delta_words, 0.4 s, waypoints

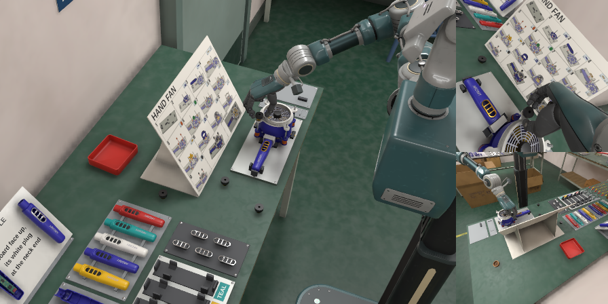R 157 1105 1244, 1 100 1, -100 1 -1, 29, tips 15 25 125, 24 68 126, 7 69 125, -10 40 66, -21 39 60. Base. Camera 1963, 4 72 69, 100 -5 0

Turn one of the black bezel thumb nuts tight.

R right 0 ccw 26 open 1t499500500i500500500m500500500r500500499l500500500 B500500500
